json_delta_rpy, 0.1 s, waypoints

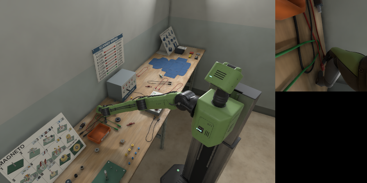R 274 -801 1, -61 -36 -70, 50 -86 0, 13, tips 17 27 106, 17 66 107, 7 43 74, -10 40 66. Base. Camera 779 229 1059, -52 -60 -61, -75 66 -1

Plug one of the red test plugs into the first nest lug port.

{"arm": {"position": {"x": -0.3, "y": 0.0, "z": -0.3}, "rotation": {"roll": -0.1, "pitch": 0.6, "yaw": -0.1}, "grip": 0.11, "thumb": {"thumb_x": 1.0, "thumb_y": 3.0, "thumb_z": 1.0}, "index": {"index_x": 0.0, "index_y": -3.0, "index_z": 1.0}, "middle": {"middle_x": 0.0, "middle_y": 0.0, "middle_z": 0.1}, "ring": {"ring_x": 0.0, "ring_y": -0.2, "ring_z": -0.7}}}
